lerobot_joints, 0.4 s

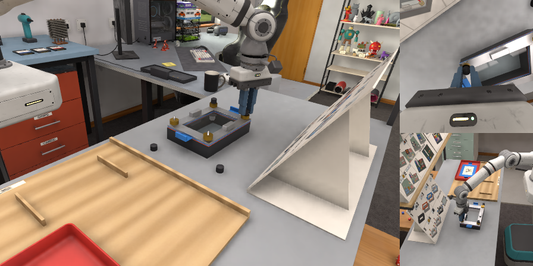R joints -37 65 50 0 65 65, 640 440 73, 0 0 -100, -48 -88 0, 17. Torso joints 569. Base. Camera 881 -238 369, -44 77 -47, 85 52 6
{"j1.pos": -37.1, "j2.pos": 64.6, "j3.pos": 50.4, "j4.pos": 0.2, "j5.pos": 64.9, "j6.pos": 65.4, "grip.pos": 15, "t1.pos": 569.2, "forward.pos": 0.0, "left.pos": 0.0, "turn_left.pos": 0.0}

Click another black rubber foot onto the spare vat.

{"j1.pos": -37.1, "j2.pos": 64.5, "j3.pos": 50.6, "j4.pos": 0.2, "j5.pos": 64.9, "j6.pos": 65.4, "grip.pos": 8, "t1.pos": 568.5, "forward.pos": 0.1, "left.pos": 0.0, "turn_left.pos": 0.0}
